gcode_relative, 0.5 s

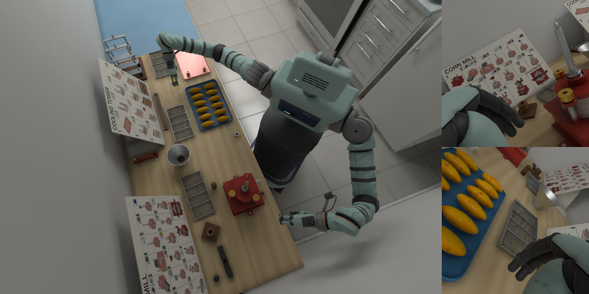R 225 -648 83, 1 1 -100, 78 63 1, 40, tips 13 13 104, 18 66 105, 3 65 105. L 549 160 182, -5 -42 -91, -75 62 -25, 32, tips 13 -17 105, 18 -62 105, 3 -61 105. Base. Camera 743 21 1047, -31 -24 -92, -55 83 -3

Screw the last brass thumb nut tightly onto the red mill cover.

T1 G91 G1 X-37.5 Y-61.9 Z-11.8 A0.0 B0.0 C0.0 S39.9
T2 G91 G1 X0.0 Y0.0 Z0.0 A0.0 B0.0 C0.0 S31.7
